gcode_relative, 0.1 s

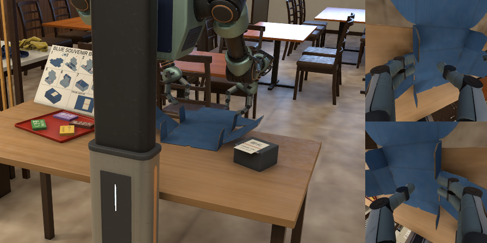R 579 -140 109, -10 43 -90, 1 -90 -43, 42, tips 0 -30 146, 12 28 146, -12 29 147. L 581 103 112, -8 -43 -90, 9 -90 42, 40, tips 0 29 145, 12 -28 147, -12 -28 147. Base. Camera -1281 -653 715, 88 35 -33, 38 -92 3

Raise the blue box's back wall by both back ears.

T1 G91 G1 X7.2 Y-1.3 Z-1.5 A-0.5 B0.3 C0.2 S39.7
T2 G91 G1 X3.4 Y-2.3 Z-2.7 A0.0 B0.0 C0.0 S40.0
